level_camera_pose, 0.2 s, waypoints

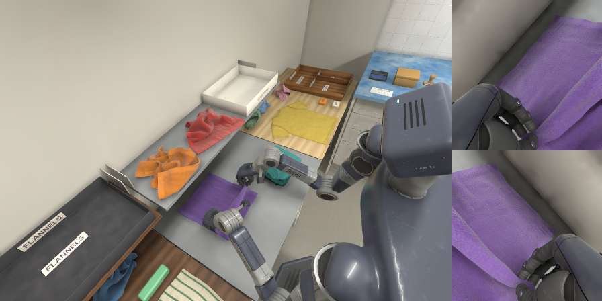R 26 897 647, 1 100 0, -95 1 30, 2, tips 16 43 122, 21 60 125, 4 60 124, -13 57 122, -28 59 109. L -105 897 443, 0 100 -1, 67 -1 -74, 3, tips 16 -42 122, 21 -59 124, 3 -60 125, -12 -56 121, -27 -58 109. Base. Camera 978, -6 71 70, 100 8 0
R506724412501600500405501530002t500500500i500500500m500500500r500500500l500500500 L474724361500600499567499426003t500500500i500500500m500500500r500500500l500500500 B500500500

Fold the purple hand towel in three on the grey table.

R503729415504600499405504530000t500506498i500494498m500499499 L470728363502600497568497426000t500493498i500505498m500502499l500499500
